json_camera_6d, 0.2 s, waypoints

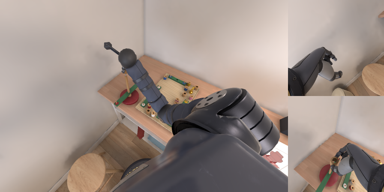R -111 -158 662, -39 40 83, 41 -73 54, 13, tips 15 27 124, 16 65 125, 7 45 63, -11 43 56, -22 41 51. L -498 398 359, -16 40 90, 62 75 -22, 26, tips 15 -18 124, 15 -75 126, 7 -44 74, -10 -40 66, -22 -39 60. Base. Head -40 54. Camera 727, 0 -59 -81
{"right": {"position": [-0.111, -0.158, 0.662], "rotation": [-0.825, -0.552, -0.121, 0.410, -0.733, 0.543], "gripper": 0.013, "thumb": [0.015, 0.027, 0.124], "index": [0.016, 0.065, 0.125], "middle": [0.007, 0.045, 0.063], "ring": [-0.011, 0.043, 0.056], "little": [-0.022, 0.041, 0.051]}, "left": {"position": [-0.498, 0.398, 0.359], "rotation": [0.766, -0.522, 0.374, 0.621, 0.751, -0.224], "gripper": 0.026, "thumb": [0.015, -0.018, 0.124], "index": [0.015, -0.075, 0.126], "middle": [0.007, -0.044, 0.074], "ring": [-0.010, -0.040, 0.066], "little": [-0.022, -0.039, 0.060]}, "base": [0.000, 0.000, 0.000], "head": [-0.698, 0.942]}

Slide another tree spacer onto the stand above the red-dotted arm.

{"right": {"position": [-0.111, -0.158, 0.662], "rotation": [-0.825, -0.552, -0.121, 0.410, -0.732, 0.543], "gripper": 0.000, "thumb": [0.017, 0.040, 0.121], "index": [0.017, 0.052, 0.121], "middle": [0.007, 0.044, 0.063], "ring": [-0.010, 0.043, 0.056], "little": [-0.021, 0.041, 0.051]}, "left": {"position": [-0.497, 0.398, 0.359], "rotation": [0.766, -0.522, 0.374, 0.621, 0.751, -0.224], "gripper": 0.026, "thumb": [0.015, -0.019, 0.124], "index": [0.015, -0.075, 0.126], "middle": [0.006, -0.044, 0.074], "ring": [-0.010, -0.040, 0.066], "little": [-0.021, -0.039, 0.060]}, "base": [0.000, 0.000, 0.000], "head": [-0.696, 0.941]}
